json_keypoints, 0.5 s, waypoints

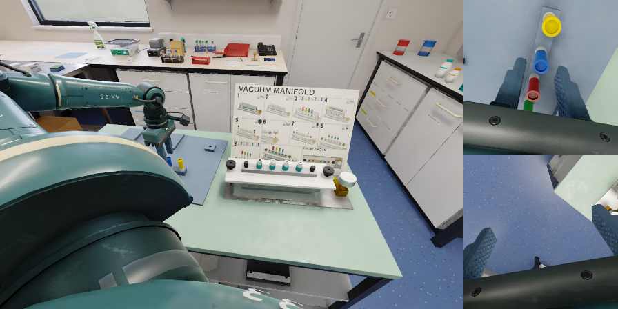R 396 -126 443, 0 0 -100, 0 100 0, 110. L 263 584 90, 0 0 -100, -82 -57 0, 34. Base. Head 47 40. Camera 86 63 512, 52 56 -64, 74 -68 0
{"right": {"points": [396.1, -126.4, 562.6, 396.1, -191.2, 442.6, 396.4, -61.2, 442.7]}, "left": {"points": [263.0, 583.9, 209.8, 241.0, 568.5, 89.8, 285.2, 599.4, 89.9]}, "base": [0.0, 0.0, 0.000], "head": [0.827, 0.699]}

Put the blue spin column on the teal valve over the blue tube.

{"right": {"points": [396.7, -127.0, 562.3, 396.5, -191.8, 442.2, 396.8, -61.8, 442.4]}, "left": {"points": [263.2, 583.9, 181.9, 241.2, 568.5, 61.9, 285.4, 599.4, 62.0]}, "base": [-0.2, 0.3, 0.000], "head": [0.825, 0.699]}
